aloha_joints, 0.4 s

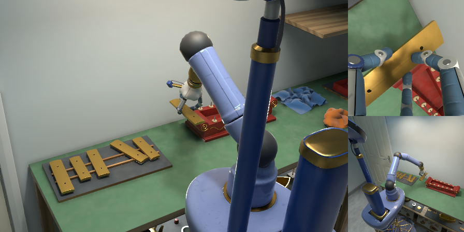R joints -17 45 -45 100 67 37 -2, 619 -133 156, 40 -1 -92, 39 -90 19, 38, tips 0 -33 146, 15 9 143, -25 17 146. Torso joints 588. Base. Camera -627 735 1042, 71 -47 -52, -53 -85 4
[-0.294, 0.794, -0.791, 1.754, 1.176, 0.654, -0.026, 0.27, 0.000, -0.033, 0.146, 0.015, 0.009, 0.143, -0.025, 0.017, 0.146, 0.588, 0.000, 0.000, 0.000]

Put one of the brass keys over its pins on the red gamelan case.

[-0.098, 0.852, -0.787, 1.631, 1.179, 0.751, -0.118, 0.16, -0.001, -0.006, 0.134, 0.016, 0.008, 0.144, -0.003, -0.013, 0.128, 0.588, 0.000, 0.000, 0.000]
